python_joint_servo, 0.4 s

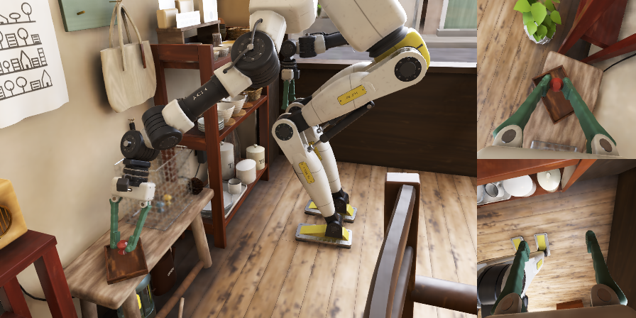R joints 2 10 -16 123 17 -86 2, 249 -260 465, 0 0 -100, 0 -100 0, 124. L joints 36 40 4 54 -18 -50 -68, 407 797 390, 4 47 -88, 98 15 12, 23. Torso joints 252. Camera -148 1371 951, 34 -84 -42, -93 -36 -4
right.servo_j([0.029, 0.179, -0.275, 2.154, 0.294, -1.495, 0.033])
right.gripper.move(0.124)
left.servo_j([0.632, 0.690, 0.066, 0.948, -0.310, -0.867, -1.182])
left.gripper.move(0.023)
torso.move(0.252)

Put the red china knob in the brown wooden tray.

right.servo_j([0.028, 0.178, -0.274, 2.154, 0.293, -1.494, 0.032])
left.servo_j([0.651, 0.682, 0.041, 0.910, -0.287, -0.841, -1.192])
left.gripper.move(0.012)
